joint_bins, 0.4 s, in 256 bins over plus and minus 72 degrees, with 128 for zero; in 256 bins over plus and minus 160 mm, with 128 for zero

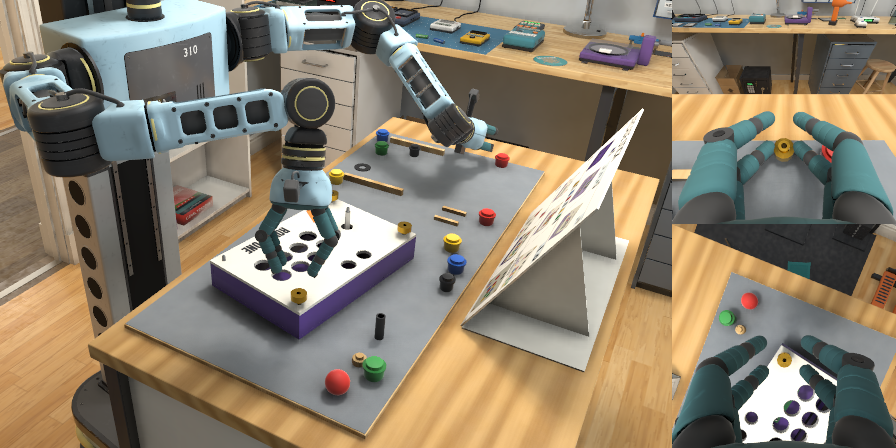R joints 97 26 -88 80 -104 103 20, 569 -165 149, 18 -29 -94, -85 -53 0, 35, tips 19 -25 131, 19 26 131, -19 26 131, -19 -25 131. L joints 97 62 -124 86 -137 102 38, 460 588 65, -13 89 -44, 99 15 0, 18, tips 18 17 131, 19 -17 131, -19 -18 131, -19 18 131. Torso joints 657. Base. Camera 1082 -743 679, -52 68 -52, 78 63 3

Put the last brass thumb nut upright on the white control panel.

128 128 128 128 128 128 128 79 128 128 128 128 128 128 128 128 128 128 128 128 129 129 128 130 128 129 127 42 128 128 128 128 128 128 128 128 128 128 127 127 128 128 128 128
